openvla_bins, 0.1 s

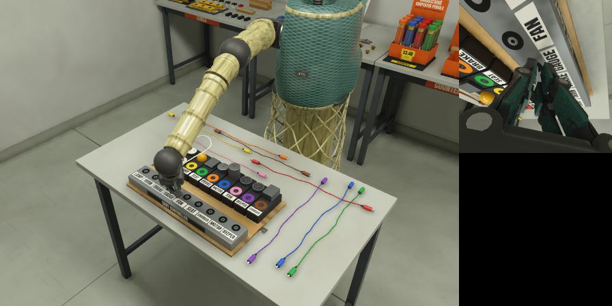R -198 117 1400, -5 39 92, -100 5 -7, 9. Base. Camera 1034, -1 -80 -60

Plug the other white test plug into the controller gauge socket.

128 131 130 128 128 128 22 128 128 128
